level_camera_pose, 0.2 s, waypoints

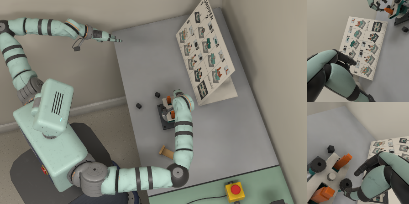R -14 1724 844, 0 100 1, -10 -1 100, 18, tips 13 17 105, 13 61 105, 5 36 62. L -310 1615 1116, 32 89 33, -94 26 22, 61, tips 13 11 103, 13 -89 104, 5 -37 63. Base. Camera 1838, -6 89 44, 100 7 0
R497931461500600501490499600018t500500500i500500500m500500500 L423904529532589533406526522061t500500500i500500500m500500500 B500500500

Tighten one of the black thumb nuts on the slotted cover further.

R497931461500600501490499599018i500501500
